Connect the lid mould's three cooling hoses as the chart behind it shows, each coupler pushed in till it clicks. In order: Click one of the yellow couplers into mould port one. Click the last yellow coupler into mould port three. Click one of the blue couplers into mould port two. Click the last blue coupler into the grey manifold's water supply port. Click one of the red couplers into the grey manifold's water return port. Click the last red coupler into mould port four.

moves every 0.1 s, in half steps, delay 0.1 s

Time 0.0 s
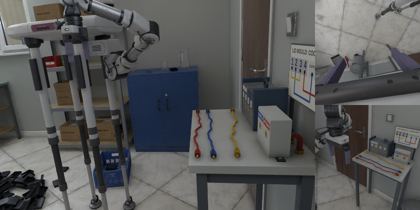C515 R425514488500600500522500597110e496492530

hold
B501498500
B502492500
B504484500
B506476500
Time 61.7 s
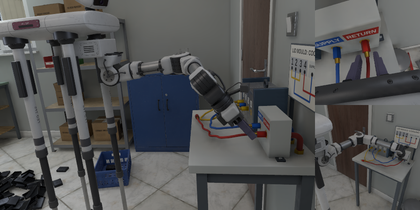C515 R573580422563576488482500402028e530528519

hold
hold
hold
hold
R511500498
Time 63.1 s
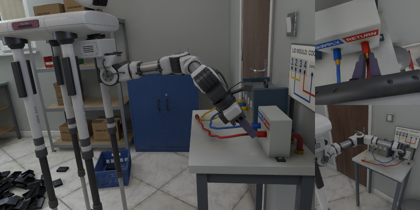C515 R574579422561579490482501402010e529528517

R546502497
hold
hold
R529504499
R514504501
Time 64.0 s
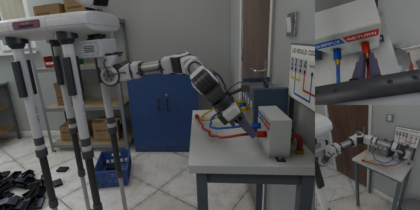C515 R574579422563576488482500402010e530528519

hold
R497502503
R493502502
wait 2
R493500502501498502524
R496500501
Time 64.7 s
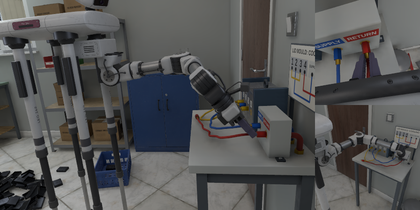C515 R574579422564576488482500402010e530528519

hold
hold
hold
hold
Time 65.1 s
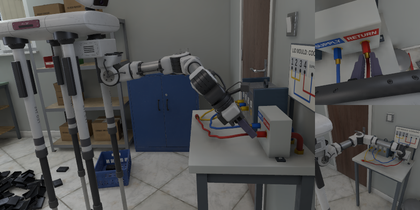C515 R574579422564576489482500402021e530528519

hold
hold
R491488502
R479474509500498500500
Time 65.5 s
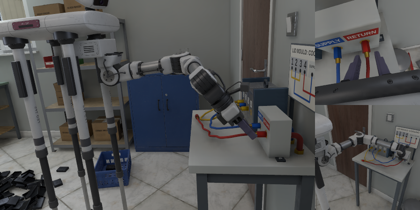C515 R573579422563577489482500402034e530528519

R465460535500484500500
R456456561500470500504
R458464589500458500500
R467476611500450500511
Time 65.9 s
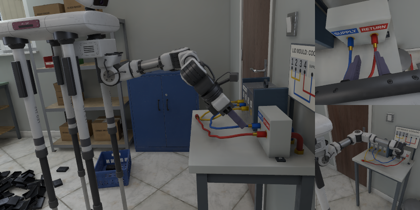C515 R566571431565576497496500400034e530523522

R472488623502446500500
R474492625501446502515e502464552
R474494623500448502500e494442552
R476494626500446500507e491442555
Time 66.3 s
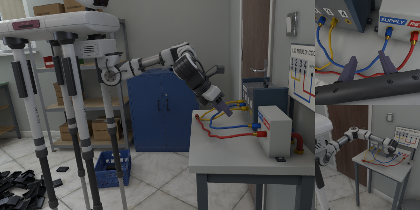C515 R560568456561577520532499405053e531518532

R476496626502446500500e495462556
R476500626502446500500e492462560
R476502626501446502500e489464563
R474504625501446502500
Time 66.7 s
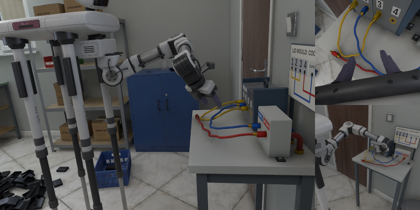C515 R554568481550576541565499424060e530508544

R474508623501446502500
R473516619502446500500
R476526605500446500500e486486556
R479534585500448500500e488488540
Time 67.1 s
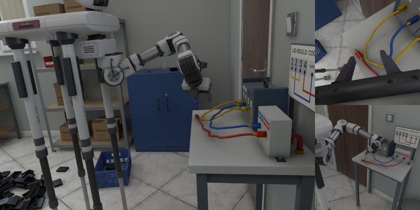C515 R549570506530577557588500453060e528505559

R487532554502454500500e498502518
R492530525501464502500
R496518507500478500500
hold
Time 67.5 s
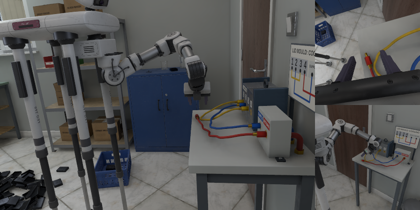C515 R546577516512577563598500481060e527505564

hold
hold
R501508506500500500473
R499516512
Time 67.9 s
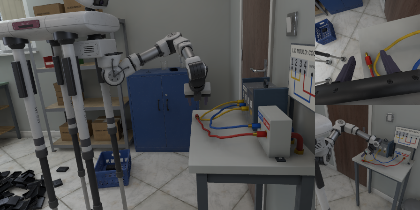C515 R546577516512577563598500483060e527506564

R499526520
R498536524
R496542524500500502500
R498544518
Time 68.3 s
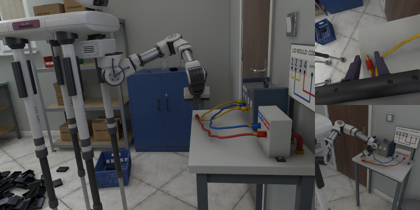C515 R546583520511577563598500483033e527508567

R499546506500498500500
R498544493e509514482
R497530479e505492464
R496514472e503486462
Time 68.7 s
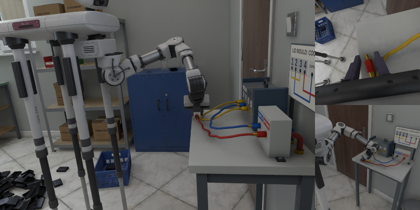C515 R545592521510576564599500484033e529512567

R496504474e505498472
R496502483
hold
hold
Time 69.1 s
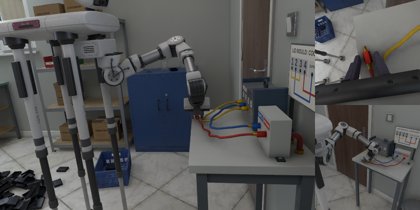C515 R545593516511577564599500484033e529511561

hold
R500500500500500500467
hold
hold
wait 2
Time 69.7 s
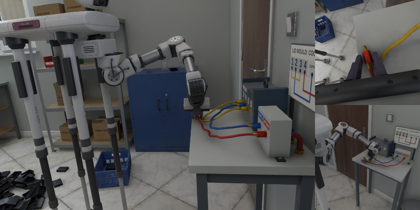C515 R545593516511577563599500484020e530511561

hold
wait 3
R494492501
R485480503
R476460505
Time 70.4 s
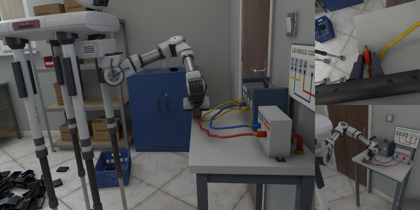C515 R544592516511577563599500484018e529510561

R474444504500502500500
R481430504500516500500
R492426498500530500500
R514430483502542500500
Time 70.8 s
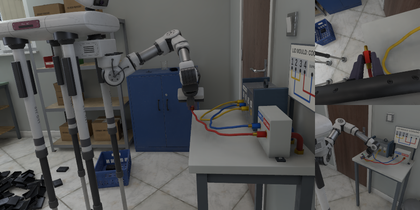C515 R539580517516577562597499476018e526503564

R537442468502548500500
R553460453500552500500
R559474444500552500500e502500492
R564484439500554500500e515526497
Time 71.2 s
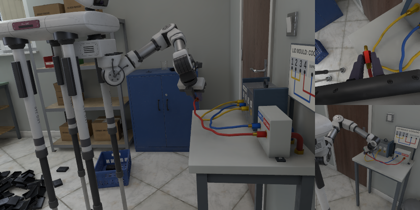C515 R547569510536577553583500444018e522495564

R564490439500554500500e516534500
R564494439498552500500e512526501
R564498439499552498500e512528503
R563500437498552500500e517540506
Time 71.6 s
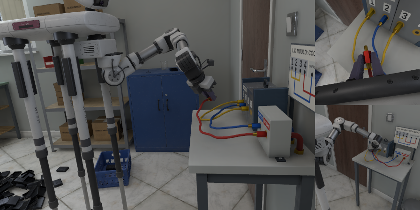C515 R561567497553577537557501418018e525500563

R563506437498552500500e514538510
R560512439498552500500
R555520441500554500500
R544538455498554500500
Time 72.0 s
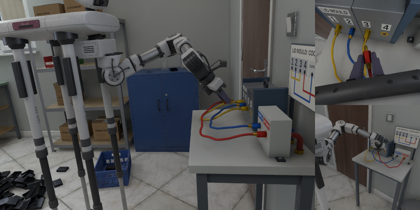C515 R573568484562577515523500403018e528507564

R532556471498552500500
R527552484498544500500
R526536488498536500500
R522518493498522500500
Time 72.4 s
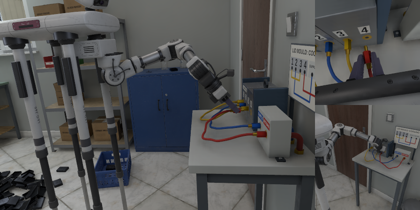C515 R580578478564577493489500401018e529514569

R515506496
R509500498
hold
hold
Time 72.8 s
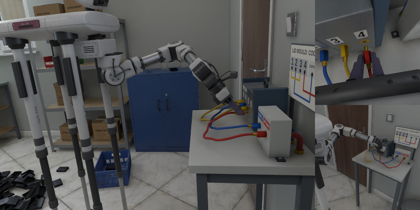C515 R583579477564576488482500402018e529516571

hold
R504500499
R511500498
R513500497
R511500498
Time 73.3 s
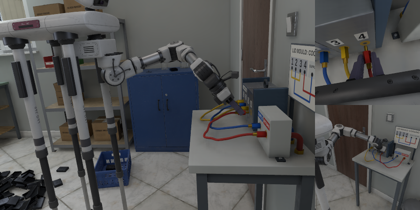C515 R585579477563576488482500402018e529517571

R511500498
R511500498
R511500497
R511500497
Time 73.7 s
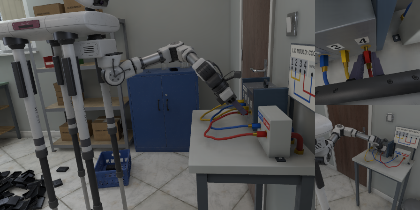C515 R587579477563577488482500402018e529517570

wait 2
R506500499
hold
R509500498
R517500498
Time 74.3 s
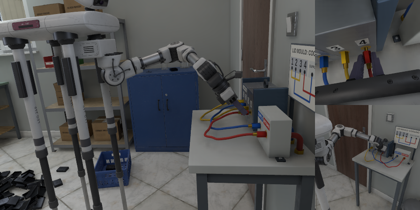C515 R587579477563577488482500402018e529517569

R526500496
R530500495
R536500494
hold
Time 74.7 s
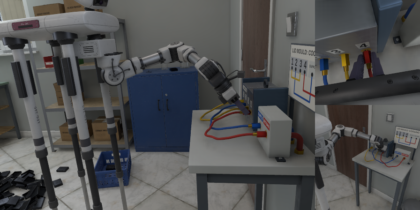C515 R589579476562578489482500402018e530518568

R528500496
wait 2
R517500498
R506500499
R502500500
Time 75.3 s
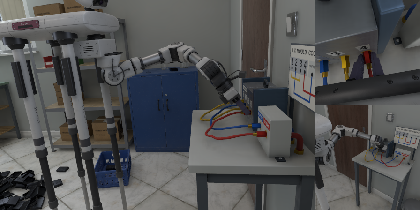C515 R590579476562578489482500402018e530518568

R498500501
hold
hold
R498500501500500500518
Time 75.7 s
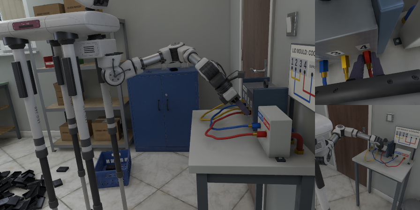C515 R590579476563577488482500402018e530518569

hold
hold
hold
R500498500
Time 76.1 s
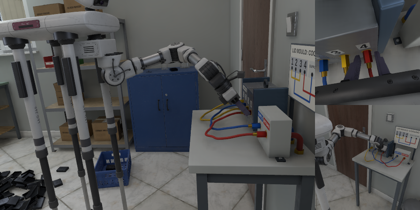C515 R590579476563577488482499402036e530518569

R494490501
R483480502
R470462505e489468510
R457446508
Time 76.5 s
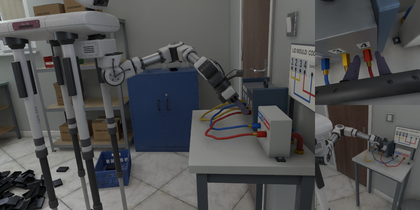C515 R588577477563577488482500402036e529517570

R453434509e483464519
R451432509e489488520
R453430509e489488518
R454430509e486476515
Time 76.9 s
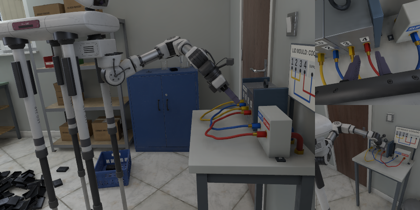C515 R578564478563577488482499402036e526510574

R459434507e493494511
R466444506e499506506
R476462505e499500504
R487476503e496488499
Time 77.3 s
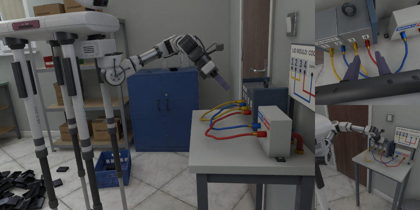C515 R570551480563577488482499402036e525509577

R494488501e499494498
hold
hold
hold
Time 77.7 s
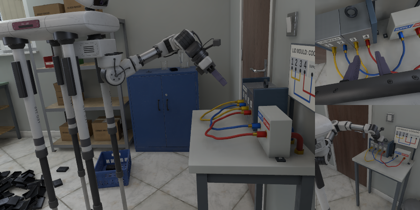C515 R568547480563577488482500402036e524508577

hold
hold
hold
hold
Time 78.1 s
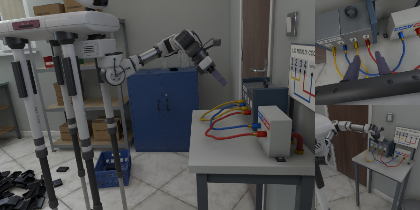C515 R568548480563577488482500402036e524508577

hold
hold
hold
hold
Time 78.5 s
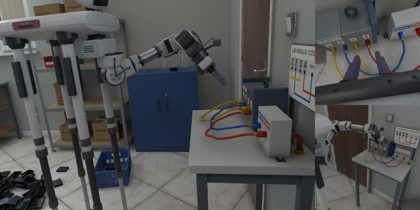C515 R568548480563577488482500402036e524508577

done
